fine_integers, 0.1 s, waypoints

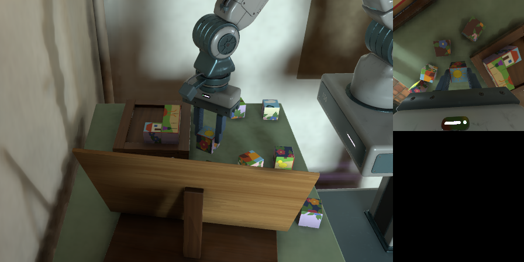R 522 171 82, 2 0 -100, 83 -56 1, 39. Camera 614 897 612, -7 -81 -58, -100 7 3
52234,17050,8162,27641,14768,240,3873

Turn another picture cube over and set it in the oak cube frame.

57272,15153,10452,29667,10135,93,2907
